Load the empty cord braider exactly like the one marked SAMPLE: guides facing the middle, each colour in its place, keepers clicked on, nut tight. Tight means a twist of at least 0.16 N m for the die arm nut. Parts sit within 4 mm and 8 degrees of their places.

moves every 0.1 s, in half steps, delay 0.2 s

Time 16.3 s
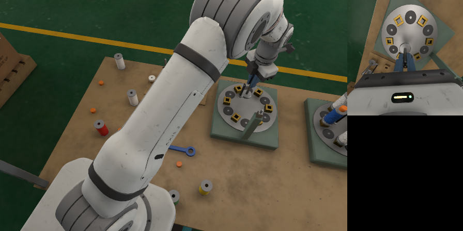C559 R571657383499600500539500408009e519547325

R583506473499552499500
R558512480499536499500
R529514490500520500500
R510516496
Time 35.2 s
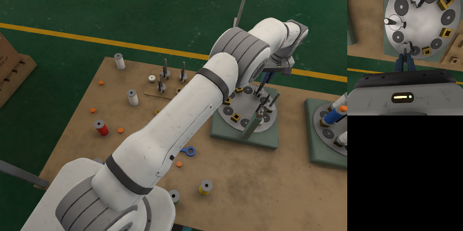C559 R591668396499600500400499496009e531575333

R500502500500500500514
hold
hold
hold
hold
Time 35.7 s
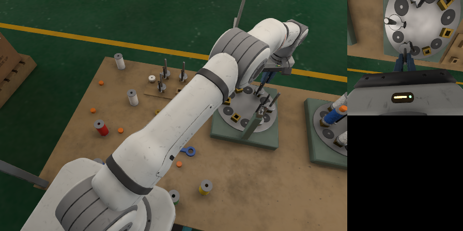C559 R591668396499600500400499496014e531575333

R499498499
hold
hold
hold
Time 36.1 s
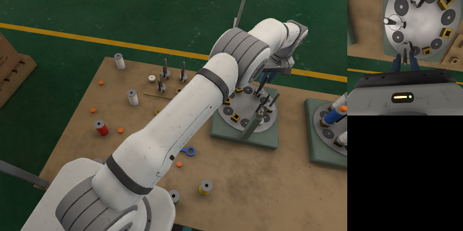C559 R591668396499600500400499496023e531575333

R500478500
R500454500
R500430500
R494422500
R477444507
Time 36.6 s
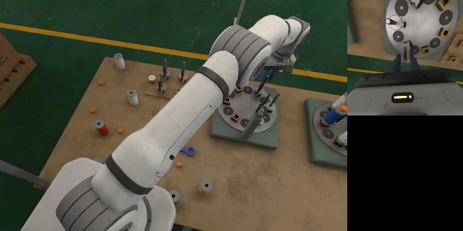C559 R591663396499600500400499496023e531573332

R454472515
R424492526
R401498533
R386498538
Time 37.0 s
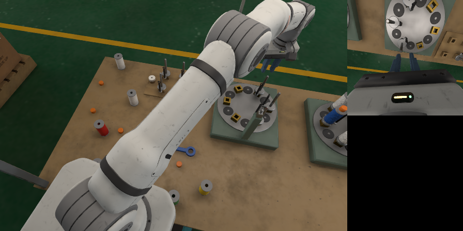C559 R587652397499600500400499496023e526564332

R382498540
R382500540
R382500540
R382498540
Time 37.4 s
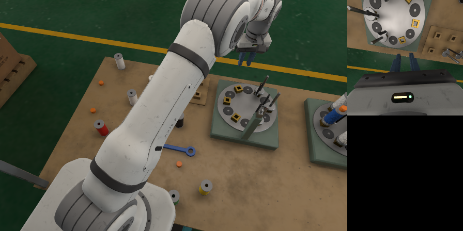C559 R563651405500600500400500496023e514554335

R382500540
R382506540
R382516540
R389536539
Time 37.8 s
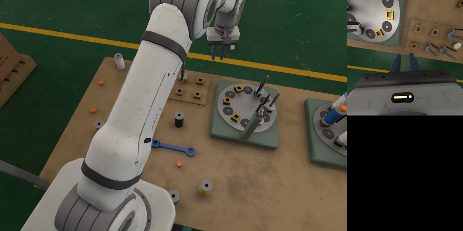C559 R537651414500600500400500496023e501549339

R401556533
R429554523
R455538513
R480518505
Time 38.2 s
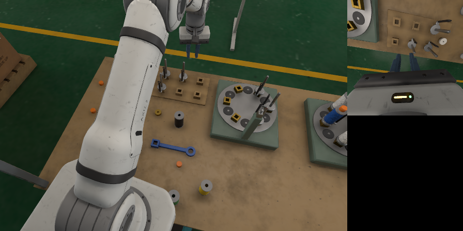C559 R513659422500600500400500496023e490552346

hold
R500500500
hold
R500502500
R500516500
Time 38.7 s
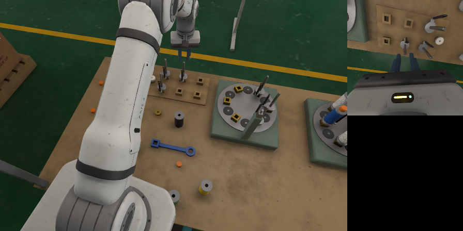C559 R507664423499600500400499496023e487554348

R500532503
R500548503
R500552500
R499542499
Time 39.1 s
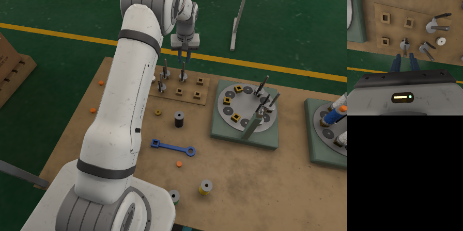C559 R507669424499600500400499496023e488557349

R500524500
hold
hold
R500498500500500500477
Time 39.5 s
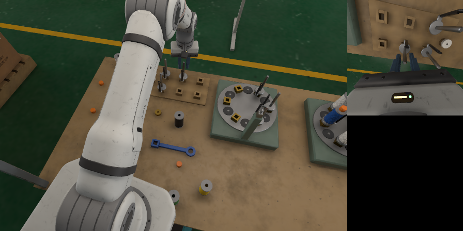C559 R507677424499600500400499496023e488562352

hold
hold
hold
hold
hold
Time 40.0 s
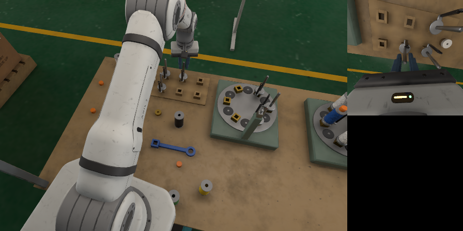C559 R507677424499600500400499496014e488562352

hold
hold
R500486500
R501468499
R500448497
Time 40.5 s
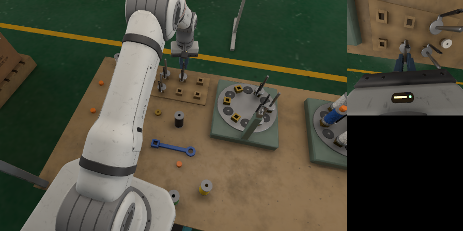C559 R507677424499600500400499496009e488562352

R502436496500496500500
R512430486500484500500
R523436471500468500500
R539454454500446500500
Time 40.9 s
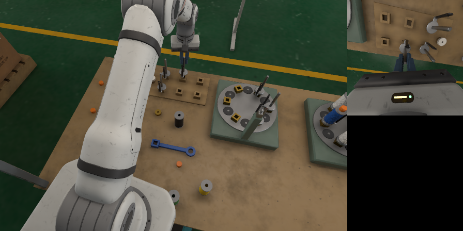C559 R508667424499600500400499495009e488556349

R551476440499428499500
R560492432499418499500
R560496429500414500500
R562498428500412500500
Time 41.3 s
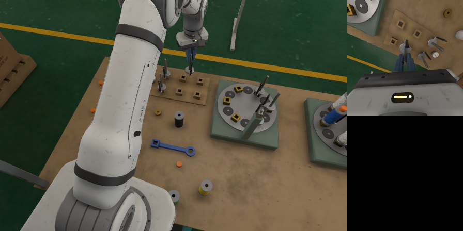C559 R515657415500600500409500459009e491546342

R563498429499412499500
R563500429499412499500
R561498431499412499500
R562498428497412500500
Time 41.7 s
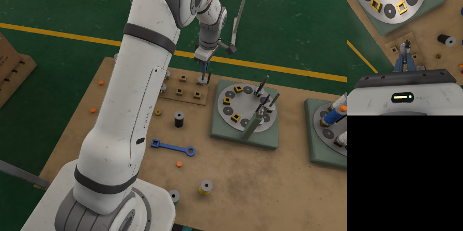C559 R529657399500600501452501412009e498540334

R562498428499412501500
R562500428500412500500
R560500429500412500500
R560498429499412499500
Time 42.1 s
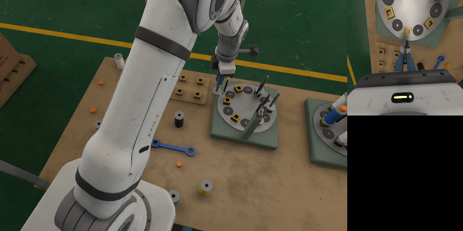C559 R542657384500600500516500401009e505536326

R558500433499416499500
R551506443499428499500
R538512455499444499500
R522516474500466500500
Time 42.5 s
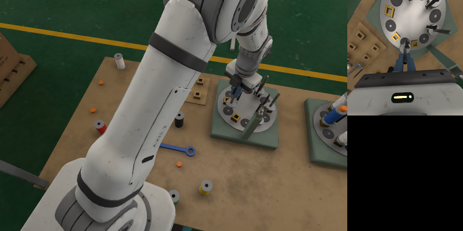C559 R555657369500600501572501430009e511534318

R509516489500486500500
R503510497
hold
hold
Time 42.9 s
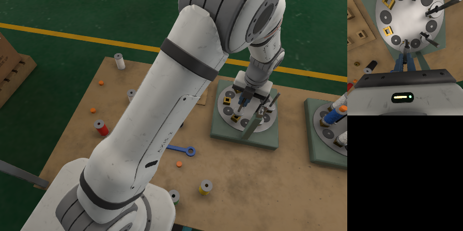C559 R561660363500600500588501453009e515535316

hold
R500502500
R500508500
R500520500
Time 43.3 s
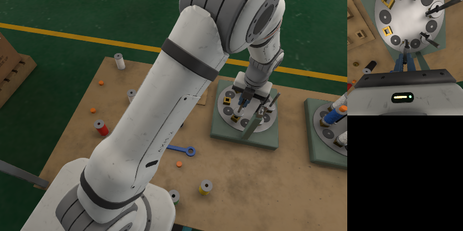C559 R561661363500600500588500453009e515536316

R500528500
R500528500
R500520503
R500510500
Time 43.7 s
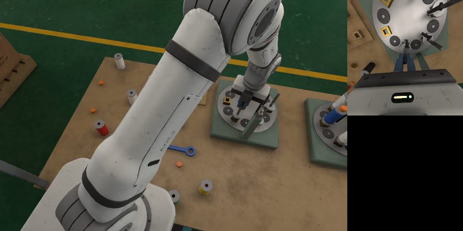C559 R561666363500600500588500453009e517538317

hold
hold
hold
R500500500500498500514
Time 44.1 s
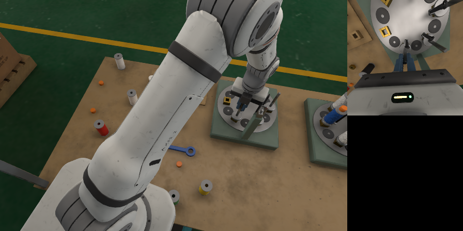C559 R561668363500600500588500453009e518539318

hold
hold
hold
R500500500
hold
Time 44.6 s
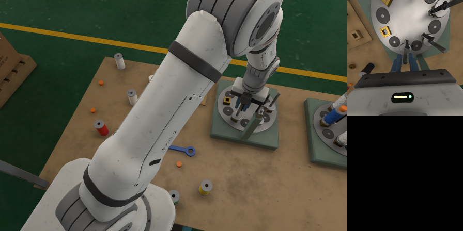C559 R561668363500600500589500454023e518539318

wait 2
R500478500
R500454500
R499426499
R494410503500502500500
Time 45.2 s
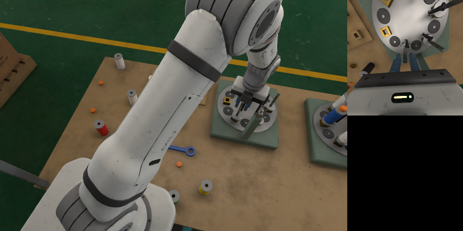C559 R561665363500600500589500454023e517539318

R478422512500506500500
R456446523500510500500
R429474540500516500500
R407490555500522500500
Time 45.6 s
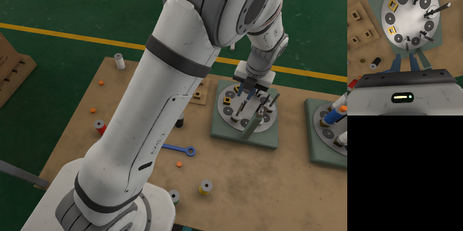C559 R559650364500600501588500452023e511530313

R394500561499524501500
R389500563500524500500
R388500561501526501500
R387500562501526501500
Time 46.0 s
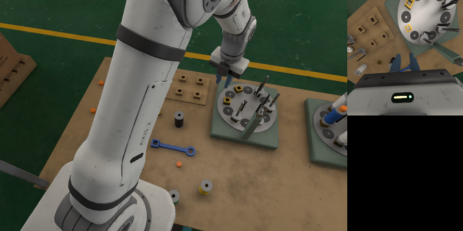C559 R538646376500600500578500438023e500527316

R388500564501526501500
R388504564500526503500
R389518563500526503500
R391536564500526500500
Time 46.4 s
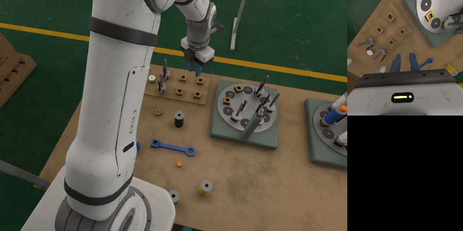C559 R513646390500600500565500424023e489527323

R395562560500524500500
R405576553501520501500
R432566538501516501500
R459544524501510501500
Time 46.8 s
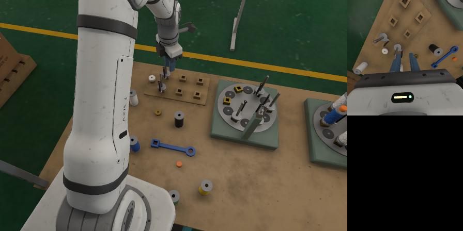C559 R490656403500600499549499413023e479533334

R483520510
hold
hold
hold
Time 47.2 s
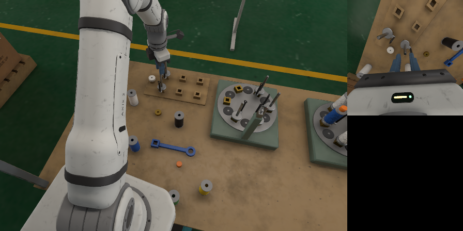C559 R482664407500600499544500410023e474541341

hold
R500516500
R499532499
R499548499
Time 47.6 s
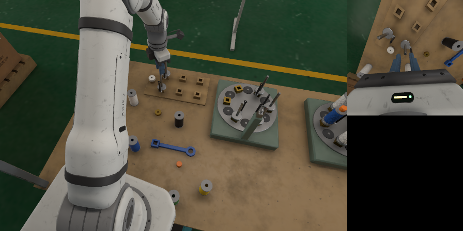C559 R482664407500600500544500410023e474541341

R500554500
R500542500
R500524500
R499510499
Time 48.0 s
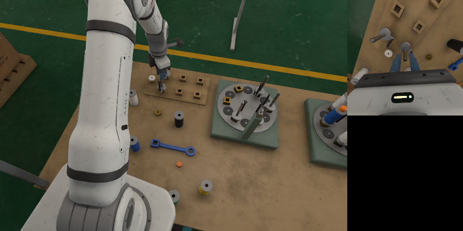C559 R482675407500600499544500410023e475546345

hold
hold
R500498500500500500477
hold
hold
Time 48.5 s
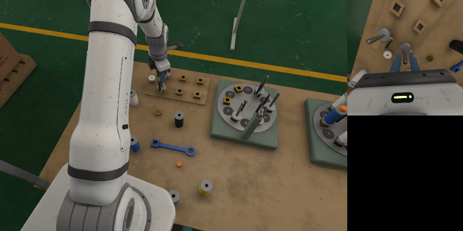C559 R482677407500600500544500410023e475548347

hold
hold
hold
hold
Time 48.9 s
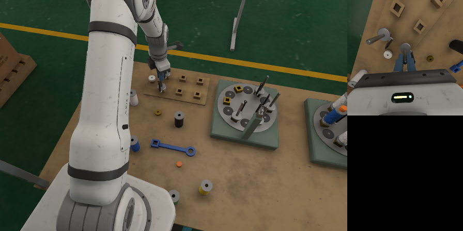C559 R482677407500600500544500410010e475548347

hold
R501478499
R501454499
R501424499
R504410499
R523414498500496500500
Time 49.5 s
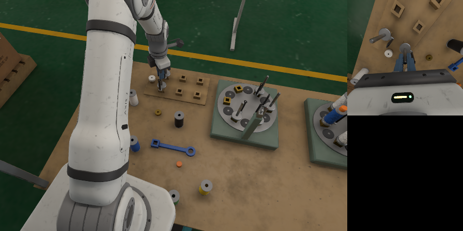C559 R482672407500600500544500410009e475545345

R547432495500492500500
R580460493500486500500
R605486491500482500500
R619498492500480500500
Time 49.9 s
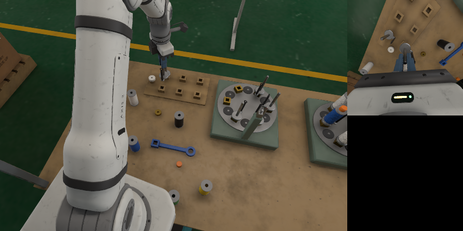C559 R487655407500600500547500412009e476536337

R624500490499480499500
R624498490500480497500
R622500489501478499500
R622500489500478500500
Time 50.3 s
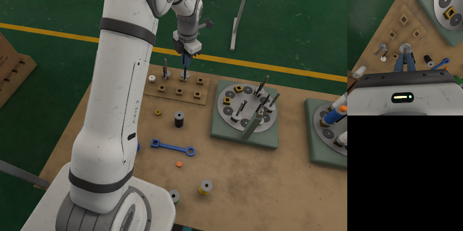C559 R512653405499600500559500419009e488537335

R624500488500478500500
R625498489501480499500
R622502489500480497500
R615516490499480499500
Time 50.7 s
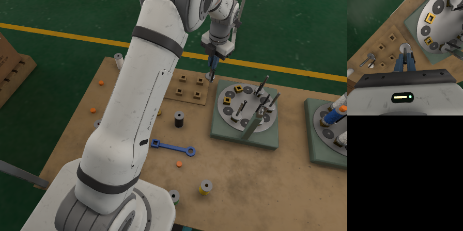C559 R535653403499600500570501429009e502543334

R604530492500482500500
R575534494500488500500
R547528495500492497500
R520516498500496497500
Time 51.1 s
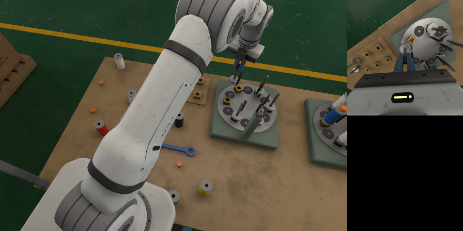C559 R563657401499600500581501441009e515554334

hold
hold
hold
hold
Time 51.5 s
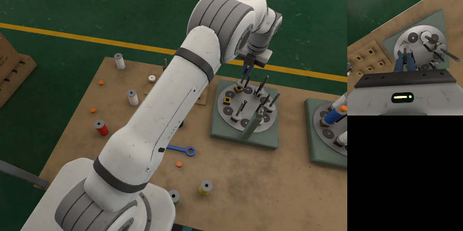C559 R569661400500600500583500444009e519559335

hold
R497502500500502500500
R497506500500504500500
R499520499
R500530500
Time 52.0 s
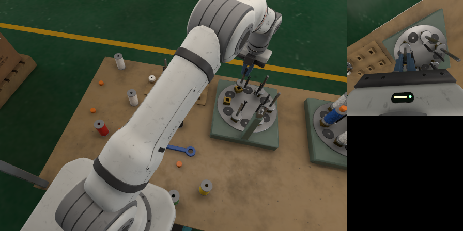C559 R569661400500600500583500444009e519559335

R500530500
R500522500
R500510500
hold
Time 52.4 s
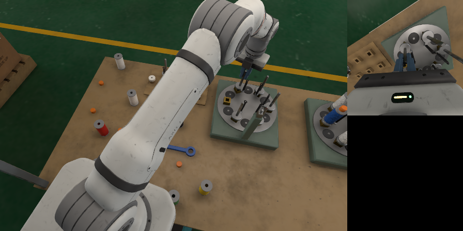C559 R569666400500600500582500443009e520562336

hold
R500500500500500500514
hold
hold
hold
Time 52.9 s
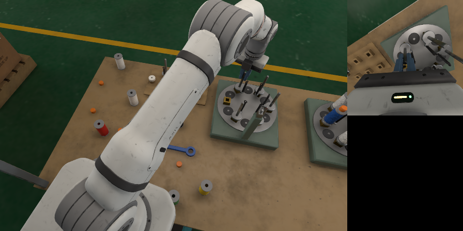C559 R569668400500600500582500443009e520562336

hold
R500500500
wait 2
R499478499
R499456499
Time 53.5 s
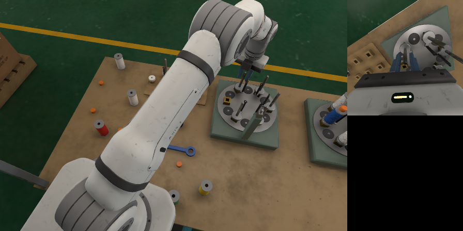C559 R569668400500600500582500443023e520563336

R500440500
R497442500
R486462505
R467486511
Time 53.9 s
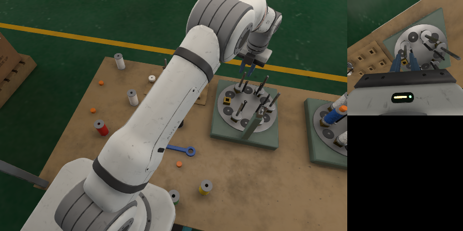C559 R569658400500600500582500443023e519558335

R437498522
R409500531
R389500536
R382498540
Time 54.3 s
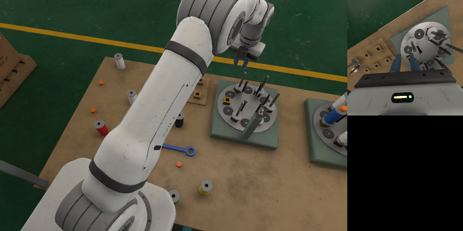C559 R559655404500600500582500443023e514554335

R379500542
R379498542
R378500541
R378500541
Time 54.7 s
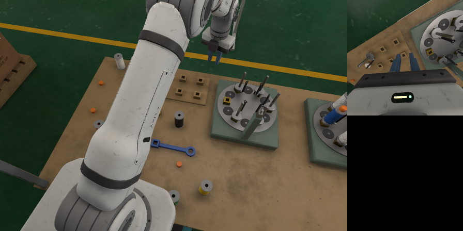C559 R534655412500600500582500443023e502549339

R378500541
R381504541
R388522537
R399538535501500501500
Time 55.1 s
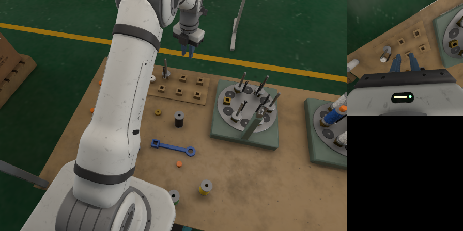C559 R507655421500600499582500443023e488548344

R425542525
R454532515
R478516506
R494504503
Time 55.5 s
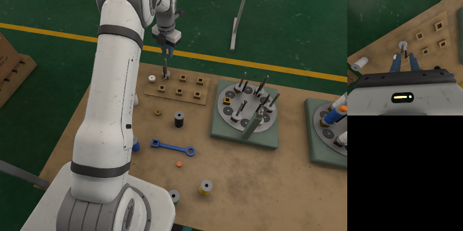C559 R488663427500600500582500443023e478553350

hold
R501500499
hold
hold
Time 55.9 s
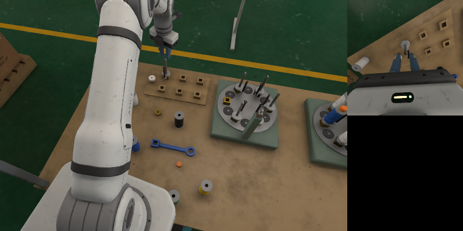C559 R487664428500600500582500443023e476555351

R500516500
R500534500
R500550500
R500552500
R500540497
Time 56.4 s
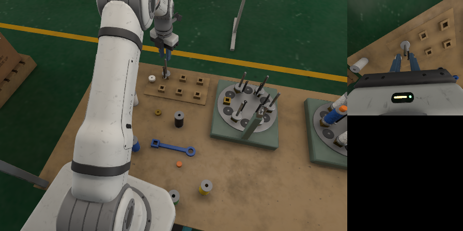C559 R487666428500600500582500443023e477557352

R500522500
R500510500
hold
hold
